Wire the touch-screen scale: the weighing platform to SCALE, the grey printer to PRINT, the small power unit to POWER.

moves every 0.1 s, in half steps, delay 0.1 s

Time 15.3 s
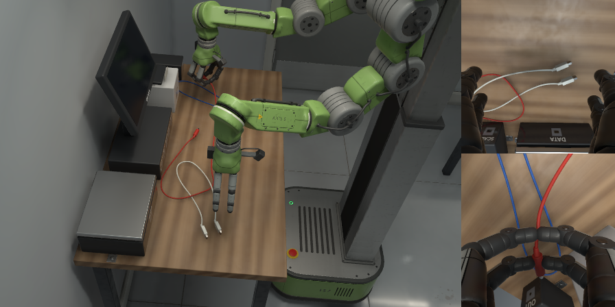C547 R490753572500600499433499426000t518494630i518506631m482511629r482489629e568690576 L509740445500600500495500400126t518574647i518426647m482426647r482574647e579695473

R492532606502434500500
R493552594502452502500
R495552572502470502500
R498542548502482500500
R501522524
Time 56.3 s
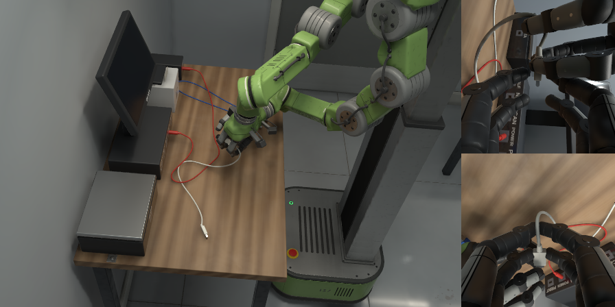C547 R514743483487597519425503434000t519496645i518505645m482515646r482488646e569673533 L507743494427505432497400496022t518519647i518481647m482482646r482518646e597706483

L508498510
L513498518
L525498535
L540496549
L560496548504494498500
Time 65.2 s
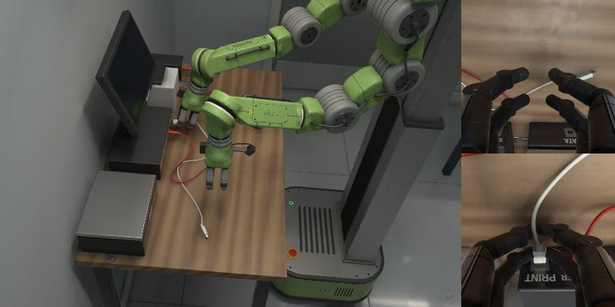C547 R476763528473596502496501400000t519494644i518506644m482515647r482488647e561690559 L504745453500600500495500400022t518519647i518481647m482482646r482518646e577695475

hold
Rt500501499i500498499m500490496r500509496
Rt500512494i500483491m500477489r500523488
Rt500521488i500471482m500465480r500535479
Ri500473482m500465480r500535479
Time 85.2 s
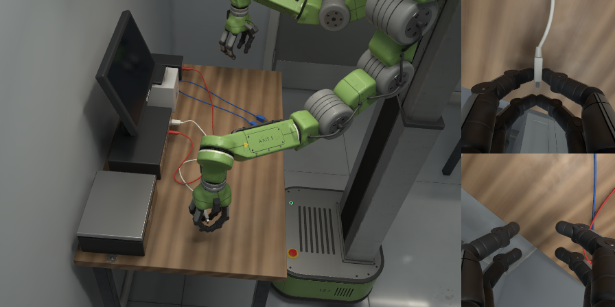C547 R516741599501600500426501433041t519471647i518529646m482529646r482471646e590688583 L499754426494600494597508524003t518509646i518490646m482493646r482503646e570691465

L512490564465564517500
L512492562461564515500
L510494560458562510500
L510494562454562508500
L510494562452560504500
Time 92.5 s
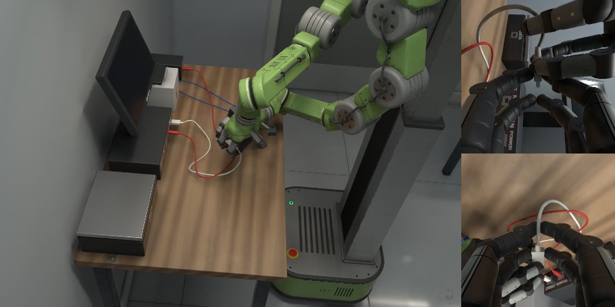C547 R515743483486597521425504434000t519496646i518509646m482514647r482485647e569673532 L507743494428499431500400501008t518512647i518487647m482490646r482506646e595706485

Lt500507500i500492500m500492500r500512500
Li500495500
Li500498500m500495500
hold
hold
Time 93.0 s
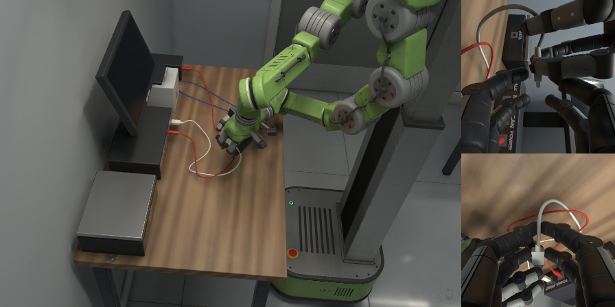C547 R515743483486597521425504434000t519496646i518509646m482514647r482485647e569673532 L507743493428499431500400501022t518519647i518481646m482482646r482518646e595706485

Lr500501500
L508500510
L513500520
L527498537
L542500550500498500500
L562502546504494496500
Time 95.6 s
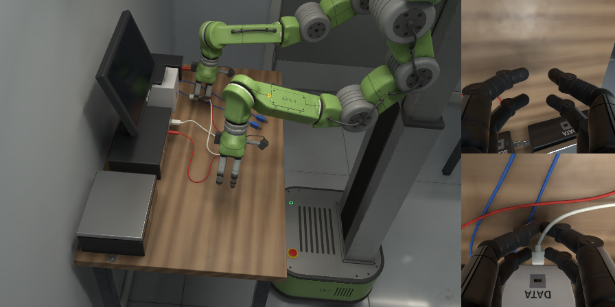C547 R487763560485599501498501400000t519496646i518509646m482514647r482485647e572693574 L509745455493597478491477403022t518519647i518481646m482481646r482519646e589698480

L478492487528492493500
L490496496514496497500
hold
hold
hold
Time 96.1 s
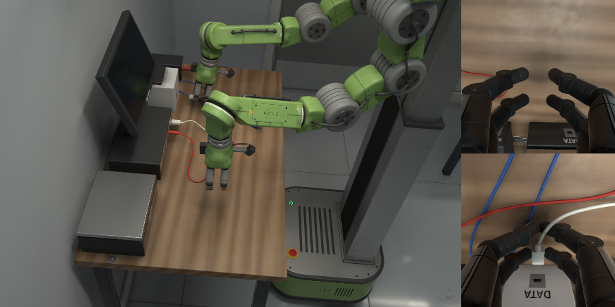C547 R487763560485599502498502400000t519496646i518509646m482514647r482485647e572693574 L504744453500600500496500400022t518519647i518481646m482481646r482519646e577693475

Ri500496498 L502498500
R500498500
R494500502500500504500
R486500501500500506500i500496499
R478500503500500510500
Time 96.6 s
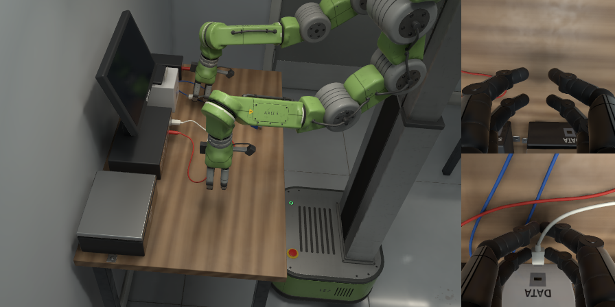C547 R486763560483599502498502400000t519496646i518509646m482514647r482485647e572694574 L504744453500600500496500400022t518519647i518481646m482481646r482519646e577693475

R474502503500500512500
R476502503500500508500
R480500501
R482496501500500502500
R486496501
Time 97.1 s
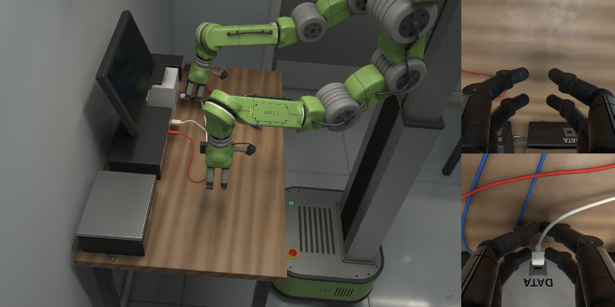C547 R479763561477597502498501400000t519496646i518509646m482514647r482485647e569693573 L504744453500600500496500400022t518519647i518481646m482481646r482519646e577693475

R492498502
R494496502
hold
hold
R500500500
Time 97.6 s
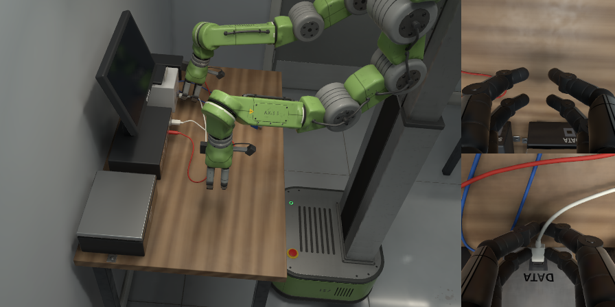C547 R477763561477597502498501400000t519496646i518509646m482514647r482485646e567693573 L504744453500600500496500400022t518519647i518481646m482481646r482519646e577693475

hold
hold
R502498502
hold
hold
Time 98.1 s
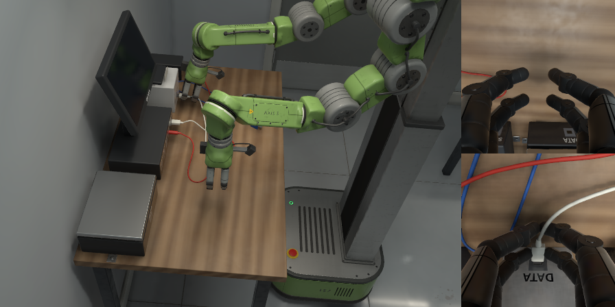C547 R476763561477597502498501400000t519496646i518509646m482514647r482485646e567693573 L504744453500600500496500400022t518519647i518481646m482481646r482519646e577693475

R496498502500498498500
R490496502500496496500
R486494501500494494500
R488494502500494492500
R488494502498496494500t500511494i500484492m500483492r500517493
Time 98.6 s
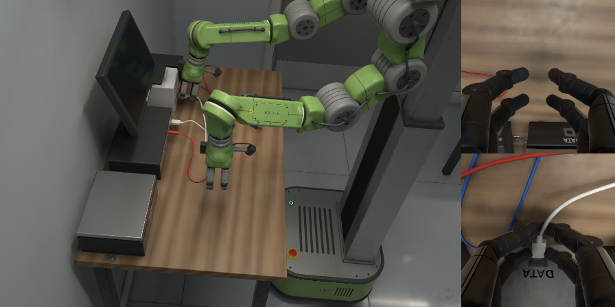C547 R474763561480598501501502400000t519496646i518508646m482514647r482485646e563691573 L504744453500600500496500400022t518519647i518481646m482481646r482519646e577693475

R486494501498496496500t500519488i500472483m500470484r500529484
R488494502500498498500t500523485i500467478m500465479r500535479
Rm500466480r500534480
hold
Rt499523487r500533481
hold
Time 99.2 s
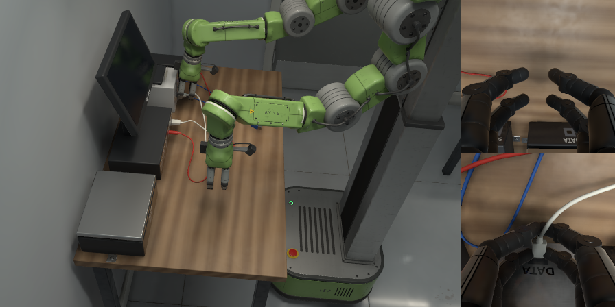C547 R473762561484599501504501400000t519498646i518507646m482513646r482487645e559689573 L504744453500600500496500400022t518519647i518481646m482481646r482519646e577693475

Rt499523486
hold
R498496500500500500500t500514491i500476486m500475487r500524488
R500498500t500496498i500497497m500493497r500507497
Rt500484501i500512501m500506501r500494501
R500498500t500483501i500514501m500508501r500492501
Ri500514502m500508501r500492501
R504500500i500507501r500495501
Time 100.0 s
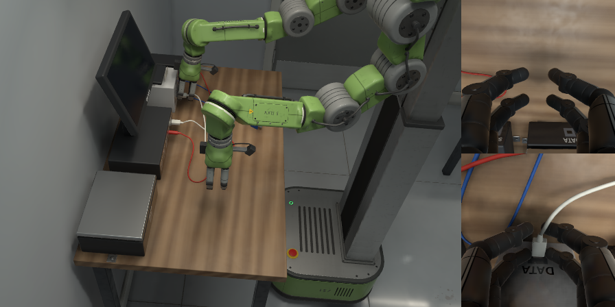C547 R473762561484599501504501400014t518484646i518515646m482517646r482482646e559689573 L504744453500600500496500400022t518519647i518481646m482481646r482519646e577693475

R512500500498502500500i500502500m500501500
R520500499498506502500
R524500499500506502500r500501500
R524502499500506500500
R524502499498508500500
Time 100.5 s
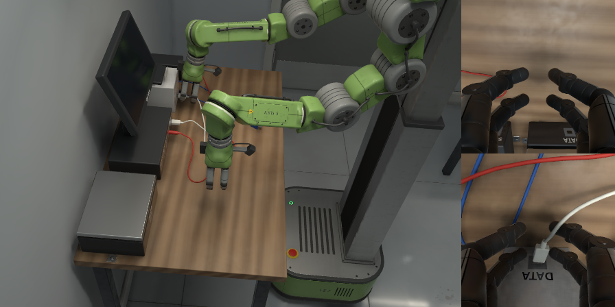C547 R476762561483599501500501400026t519479646i518521646m482521647r482478647e562690573 L504744453500600500496500400022t518519647i518481646m482481646r482519646e577693475

R522502499498506502500
R514500499
R506500500500502500500
R502498500
hold
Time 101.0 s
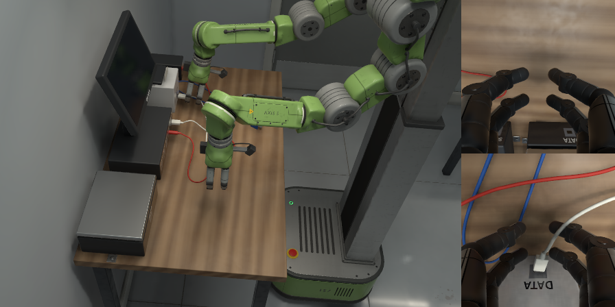C547 R480763560483599501496500400026t519479646i518521646m482521647r482479647e567692573 L504744453500600500496500400022t518519647i518481646m482481646r482519646e577693475

Rt500502500i500498500m500497500r500503500
R504496498t500504500i500495500m500495500r500505500
R504496494m500495500r500505500
R504496496t500504500i500495500m500495500r500505500
Rt500504500i500495500m500495500r500506500
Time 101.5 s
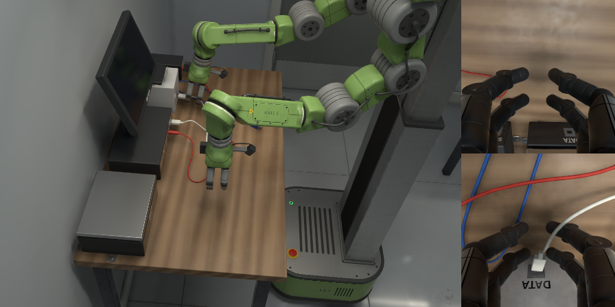C547 R481763559483599501496500400018t518483646i518517646m482517647r482483647e567692573 L504744453500600500496500400022t518519647i518481646m482481646r482519646e577693475

Rt500504500i500495500m500495500r500506500
Rt500504500i500495500m500495500r500506500
Rt500504501i500495500m500495500r500506500
Rt500504500i500495500m500500499r500501499
Rt500505500i500495500m500500499
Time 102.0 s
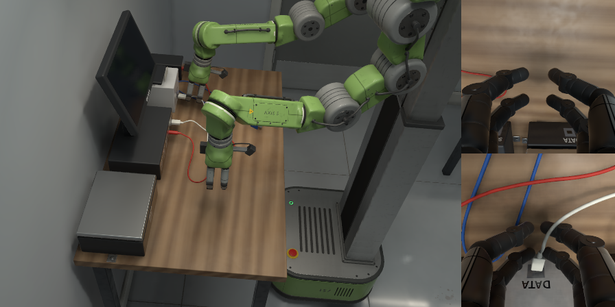C547 R481763560483599501496500400006t519488646i518511647m482512647r482488648e567692573 L504744453500600500496500400022t518519647i518481646m482481646r482519646e577693475

Rt500505500i500494500
Rt500505500i500494500
Rt500505500i500494500
R502500502t500506500i500493499
R500500506t500504498i500493497m500496499r500504499
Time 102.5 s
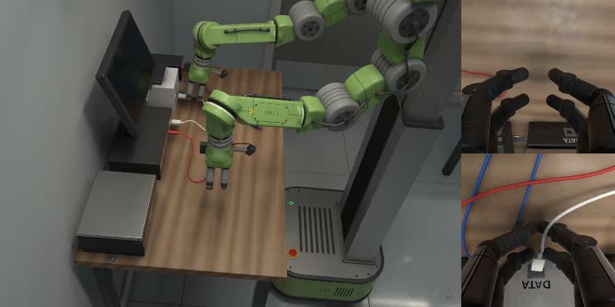C547 R481763560483599501496500400000t519494648i518506649m482513647r482488647e567692573 L504744453500600500496500400022t518519647i518481646m482481646r482519646e577693475

R500500508t500513493i500480489m500484493r500517493
Rt500522487i500467480m500471485r500529485
R500498504t500528482i500460471m500464478r500536477
Rt500527483
Rm500467479
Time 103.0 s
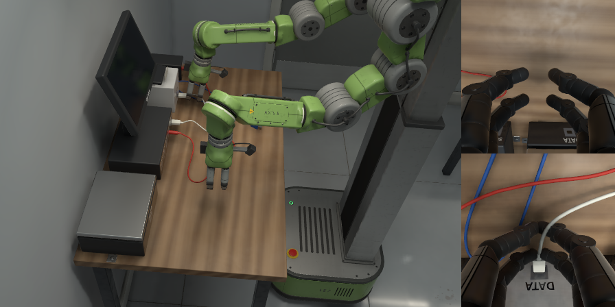C547 R481763561483599501496500400000t519496647i518505648m482509645r482492645e567692573 L504744453500600500496500400022t518519647i518481646m482481646r482519646e577693475

Ri500461472r500533479
R498498500
R498500500
R494500500
R490498500
R486496499
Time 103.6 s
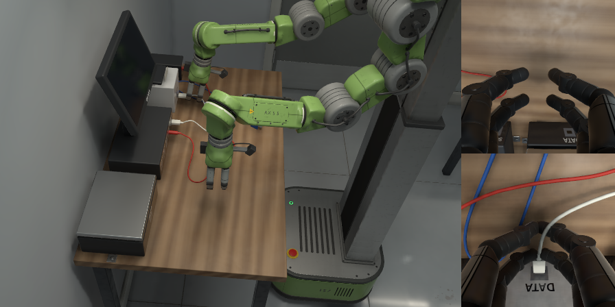C547 R481764561483599501496500400000t519496647i518505648m482509645r482492645e567692573 L504744453500600500496500400022t518519647i518481646m482481646r482519646e577693475

R484496501
R480496501
hold
hold
hold
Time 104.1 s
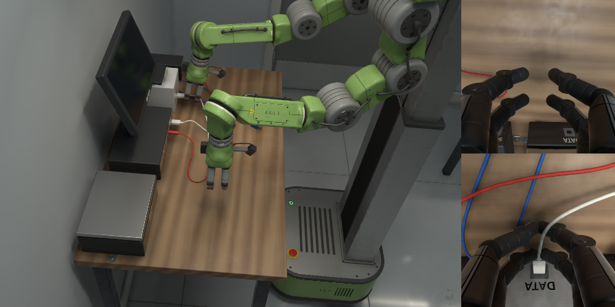C547 R479764561484599501496500400000t519496647i518505648m482509645r482492645e564691573 L504744453500600500496500400022t518519647i518481646m482481646r482519646e577693475

R494496500
R500496500
R502496500
R504496500
R506496500
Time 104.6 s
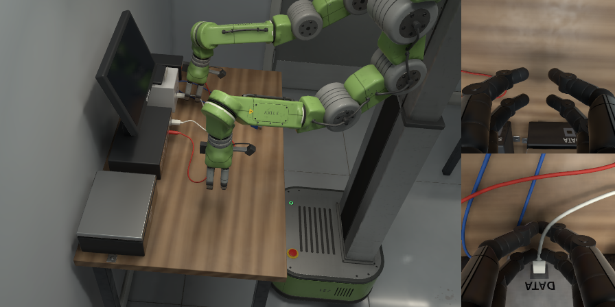C547 R479764561483599501496500400000t519496647i518505648m482509645r482492645e565692573 L504744453500600500496500400022t518519647i518481646m482481646r482519646e577693475

R504498500
hold
R504498500
Rt500526484m500468480r500532479
R502500500t500515490i500474483m500479488r500521487
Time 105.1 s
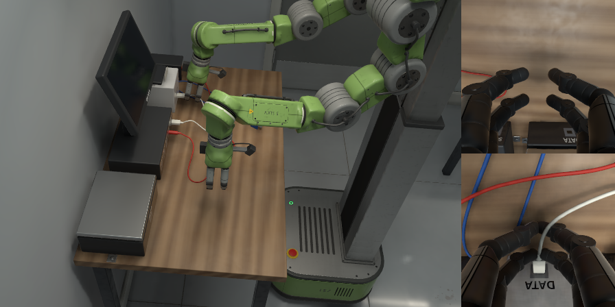C547 R479763561483599501496500400000t519496647i518505648m482509645r482492645e566692573 L504744453500600500496500400022t518519647i518481646m482481646r482519646e577693475

R500500500t500493498i500501495m500501498r500498498
Rt500482499i500521498m500518501r500481501
Rt500478501i500526500m500522502r500478502
Ri500526501m500521502r500478502
Rt500491501i500511501m500509501r500491501
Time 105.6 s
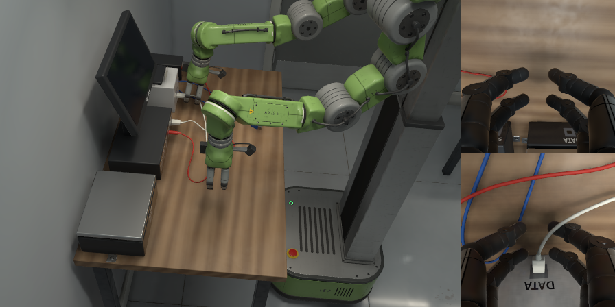C547 R479764561483599501496500400031t519476646i518524646m482525646r482475646e566692573 L504744453500600500496500400022t518519647i518481646m482481646r482519646e577693475

Rt500497500i500502500m500502500r500498500
Rm500499500
hold
Rr500501500
hold
R502496500
R502484500
R502470502
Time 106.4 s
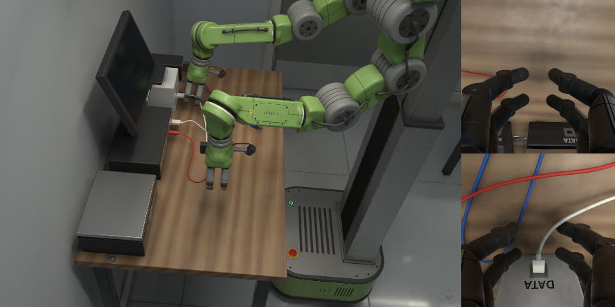C547 R479763561483599501496500400042t519471647i518529646m482530647r482471647e566692573 L504744453500600500496500400022t518519647i518481646m482481646r482519646e577693475

R502462502
R500460502
R494454500
R492454502
R496470502
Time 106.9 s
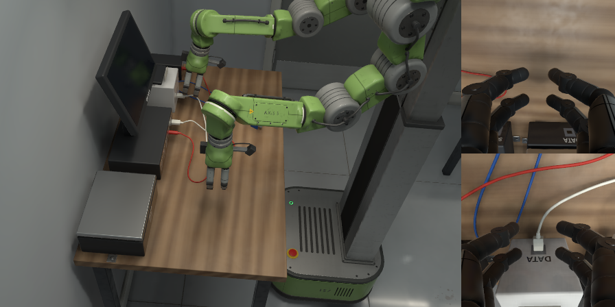C547 R478752561483598501496500400042t518471647i518529646m482530647r482471647e566689573 L504744453500600500496500400022t518519647i518481646m482481646r482519646e577693475

hold
hold
R503502478t500503500i500498500m500497500r500503500
R504504452t500505500i500496500m500495500r500505500
R505506424t500505500i500496500m500495500r500505500
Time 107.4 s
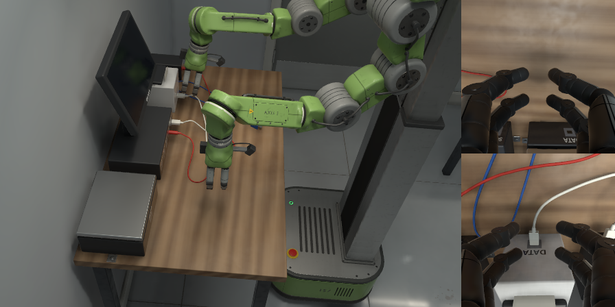C547 R478750557483599501496500400040t519473647i518528646m482528647r482472647e565688572 L504744453500600500496500400022t518519647i518481646m482481646r482519646e577693475

R506510402t500504500i500496500m500495500r500505500
R506512396i500496500
R506514400t500504499i500494499m500494499r500506499
R505522424t500501500i500499500m500499500r500501500
R504530452i500499500
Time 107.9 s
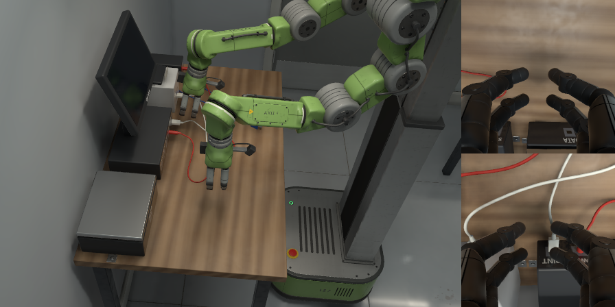C547 R478754531483599501496500400027t519479646i518522646m482521646r482479646e561685562 L504744453500600500496500400022t518519647i518481646m482481646r482519646e577693475

R505534480
R504530498
R502522502
R502514502
hold
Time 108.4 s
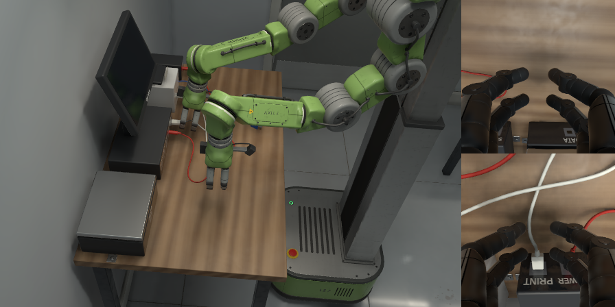C547 R479762527483599501496500400027t519478647i518522646m482522646r482478647e558686558 L504744453500600500496500400022t518519647i518481646m482481646r482519646e577693475

R502500502
hold
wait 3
R500498502
hold
hold
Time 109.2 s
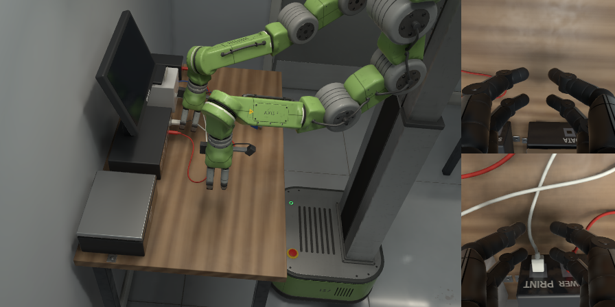C547 R479763527483599501496500400027t519478647i518522646m482522646r482478647e558686559 L504744453500600500496500400022t518519647i518481646m482481646r482519646e577693475

hold
Rt500505500i500496500m500496500r500505500
R502498504
Rt500505500m500495500r500505500
Rt500505500i500496500m500495500r500505500
Rt500505500m500495500r500505500
Rt500505500i500496500m500495500r500505500
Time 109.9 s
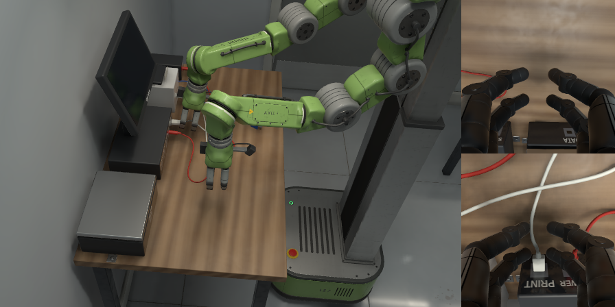C547 R478763527483599501496500400017t519485647i518518646m482517646r482484647e558686559 L504744453500600500496500400022t518519647i518481646m482481646r482519646e577693475

Rt500505500i500496500m500495500r500505500
Rt500505500i500496500m500495500r500505500
Rt500505500i500496500m500495500r500505500
Rt500505500i500496501m500495500r500505500
Rt500505500i500496501m500500499r500501500
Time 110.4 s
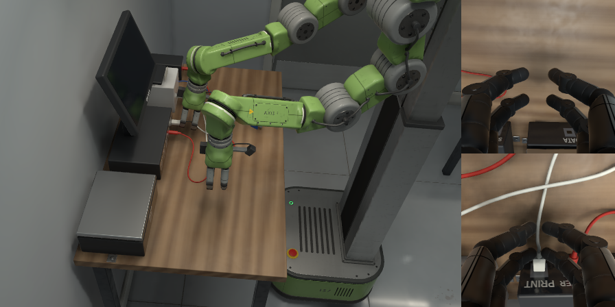C547 R479763527483599501496500400004t519492647i518512646m482511647r482491647e558686559 L504744453500600500496500400022t518519647i518481646m482481646r482519646e577693475

Rt500505500i500495500m500500499
Rt500506499i500494499
Rt500505499i500493499
Rt500504498i500495498m500498499r500503499
Rt500512494i500484493m500487495r500514494
Rt500516491i500479489m500481491r500520490
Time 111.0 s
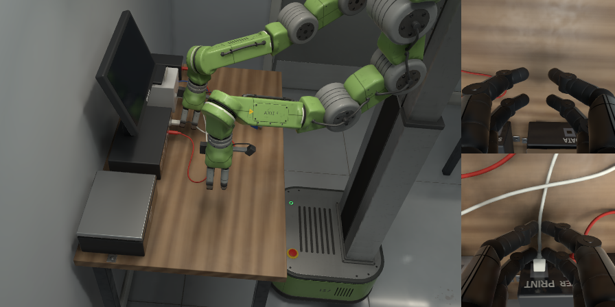C547 R479763527483599501496500400000t519495648i518510648m482511647r482491647e558686559 L504744453500600500496500400022t518519647i518481646m482481646r482519646e577693475

Rm500482492
Rt500514493r500518491
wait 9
R500498502
R494500502
R490500502
R488496502t500516492i500476488m500479490r500521489
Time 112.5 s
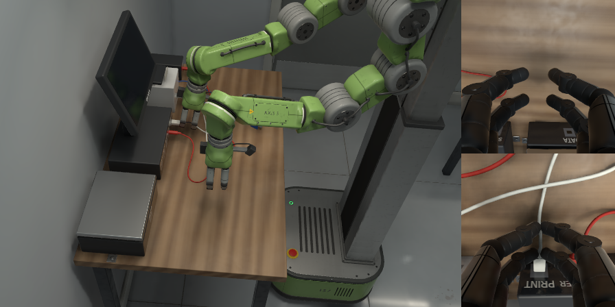C547 R478763527483599501496500400000t519498647i518509647m482510646r482493647e558686558 L504744453500600500496500400022t518519647i518481646m482481646r482519646e577693475

R488496502t500518490i500473485m500476487r500525486
Rt500520488i500470482m500473485r500528483
R492496502t500522486i500467479m500470482r500531480
R496496500t500524484i500464476m500467479r500534477
R500496500t500525483i500463475m500466478r500535476
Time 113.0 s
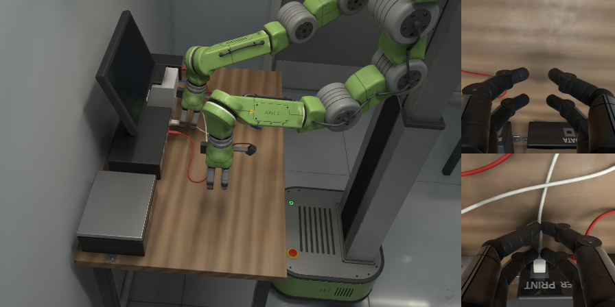C547 R478763528484599501496500400000t519498646i518509647m482509646r482493646e557685558 L504744453500600500496500400022t518519647i518481646m482481646r482519646e577693475

R504496500
R504498500
hold
hold
Rt500524484i500463476r500534477
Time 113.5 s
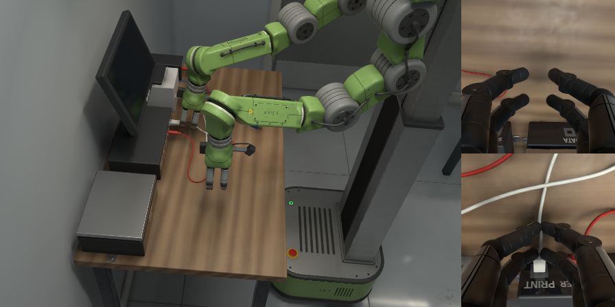C547 R478763527483599501496500400000t519499646i518509647m482509646r482493646e558686559 L504744453500600500496500400022t518519647i518481646m482481646r482519646e577693475

R500498502t500514490i500474484m500476486r500524485
Rt500494498i500496495m500497497r500502496
Rt500480500i500513499m500513500r500485500
Rt500478501i500517500m500516501r500482500
R502496502t500482502i500518503m500516502r500481502
R504484502t500494501i500508501m500507501r500492501
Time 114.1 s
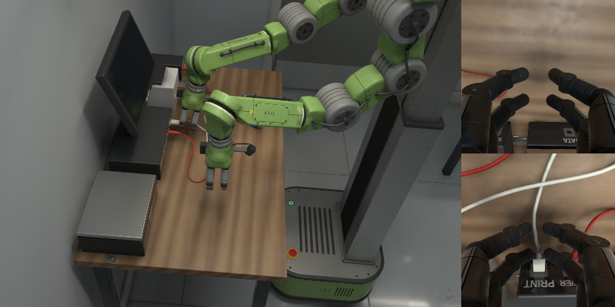C547 R478763527483599501496500400019t519482646i518517645m482518646r482483646e558686558 L504744453500600500496500400022t518519647i518481646m482481646r482519646e577693475

R504470502r500499500
R502464500m500499500r500502500
R500462502t500501500i500499500
R496454502
R492454502
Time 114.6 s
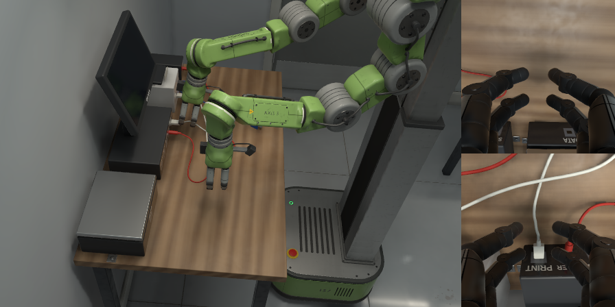C547 R478756527483598500496500400033t519476647i518524646m482524646r482476646e559684559 L504744453500600500496500400022t518519647i518481646m482481646r482519646e577693475

R494470502
hold
Re500514502
hold
hold
